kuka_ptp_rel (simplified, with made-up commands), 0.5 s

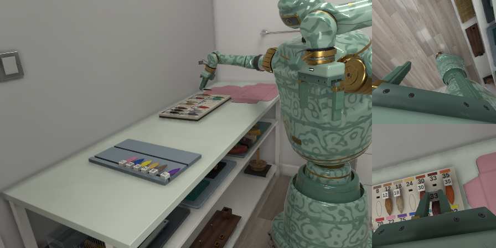R joints 131 115 -102 75 -129 83 -17, 299 -808 92, 35 -33 -88, -71 -70 -2, 22. L joints 28 128 7 132 163 -98 67, 336 333 251, -4 0 -100, 1 -100 0, 110. Torso joints 194. Base. Camera 823 931 490, -21 -92 -33, -96 25 -10

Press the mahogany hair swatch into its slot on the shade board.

R: PTP_REL {A1 3.33, A2 -6.24, A3 -8.73, A4 -10.28, A5 5.28, A6 -7.43, A7 -0.27}
R: GRIP(0.1)
L: PTP_REL {A1 0.05, A2 -0.03, A3 -0.05, A4 0.00, A5 -0.01, A6 -0.02, A7 -0.01}
